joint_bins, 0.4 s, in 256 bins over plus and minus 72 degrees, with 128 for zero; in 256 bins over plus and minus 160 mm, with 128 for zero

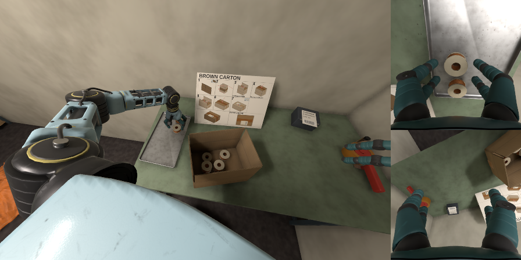R joints 124 79 -104 124 98 -89 -45, 427 -290 377, 27 7 -96, -2 100 6, 112, tips 18 -66 131, 19 67 131, -19 66 131, -19 -66 131. L joints 55 60 -78 82 75 -70 -47, 478 371 54, 0 0 -100, -34 94 0, 62, tips 19 39 131, 19 -39 131, -19 -39 131, -19 40 131. Torso joints 849. Base. Head 29 54. Camera 117 36 679, 50 29 -82, 49 -87 0

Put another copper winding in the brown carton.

128 128 128 128 128 128 128 255 128 128 128 128 128 128 128 128 128 128 128 128 126 125 127 123 127 132 126 119 128 124 128 128 133 128 128 132 128 128 124 128 128 128 128 128 128 128
